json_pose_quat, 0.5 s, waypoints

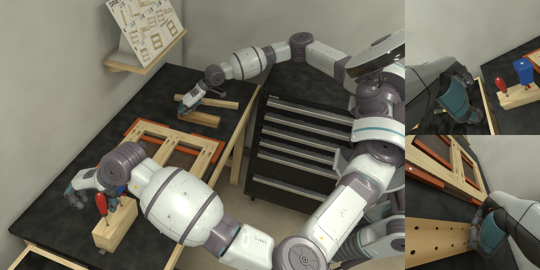R 874 -195 30, 32 -6 -95, 49 86 12, 0, tips 24 45 133, 27 69 135, 9 54 85. L 775 626 332, 2 0 -100, -99 -15 -2, 70, tips 21 -12 153, 30 -103 155, 6 -103 154. Base. Camera 283 1099 1154, 27 -70 -66, -92 -38 3
{"right": {"position": [0.874, -0.195, 0.030], "rotation": [0.164, 0.262, 0.951, 0.016], "gripper": 0.000, "thumb": [0.024, 0.045, 0.133], "index": [0.027, 0.069, 0.135], "middle": [0.009, 0.054, 0.085]}, "left": {"position": [0.775, 0.626, 0.332], "rotation": [0.004, -0.757, 0.653, -0.007], "gripper": 0.070, "thumb": [0.021, -0.012, 0.153], "index": [0.030, -0.103, 0.155], "middle": [0.006, -0.103, 0.154]}, "base": [0.000, 0.000, 0.000]}

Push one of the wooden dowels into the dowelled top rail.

{"right": {"position": [0.874, -0.195, 0.060], "thumb": [0.025, 0.048, 0.131], "index": [0.027, 0.067, 0.133], "middle": [0.009, 0.054, 0.081]}, "left": {"position": [0.775, 0.626, 0.331], "gripper": 0.071, "thumb": [0.021, -0.013, 0.153], "index": [0.030, -0.102, 0.155]}}
